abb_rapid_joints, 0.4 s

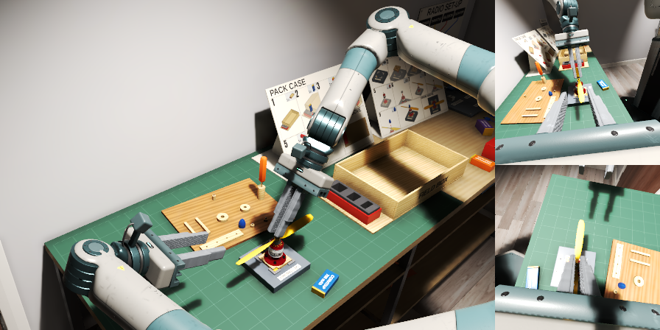R joints 97 45 -120 124 -116 38 28, 546 -114 123, 25 45 -86, 88 -48 0, 10. L joints 58 16 -37 52 -71 105 -87, 646 49 184, -47 -80 -37, -86 51 0, 45. Torso joints 747. Base. Camera 392 681 835, 23 -80 -56, -95 -31 5
T_ROB_R: MoveAbsJ [97.4,45.2,-120.4,124.2,-115.9,38.0,28.3], vmax, fine, tool0;
T_ROB_R: g_MoveTo 10.4;
T_ROB_L: MoveAbsJ [57.5,15.8,-37.5,52.3,-71.1,105.2,-87.2], vmax, fine, tool0;
T_ROB_L: g_MoveTo 44.6;
Set_torso [747.3];
Set_base [0.0,0.0,0.0];

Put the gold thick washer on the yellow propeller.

T_ROB_R: MoveAbsJ [97.1,45.2,-120.4,124.0,-116.0,37.8,28.2], vmax, fine, tool0;
T_ROB_R: g_MoveTo 0.0;
